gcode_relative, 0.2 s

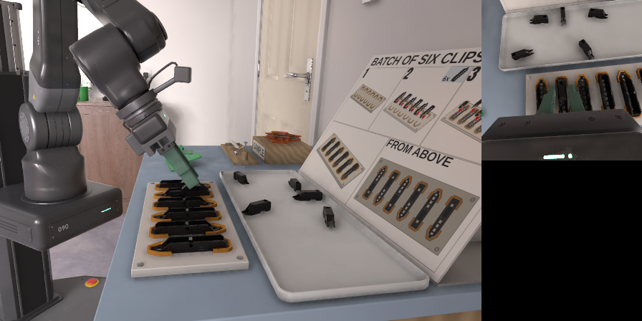R 554 -102 44, 46 34 -82, 60 -80 1, 23. Camera 867 -558 214, -42 87 -24, 89 44 4

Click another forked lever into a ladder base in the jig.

G91 G1 X2.2 Y10.6 Z8.5 A-0.7 B1.2 C-6.0 S23.4
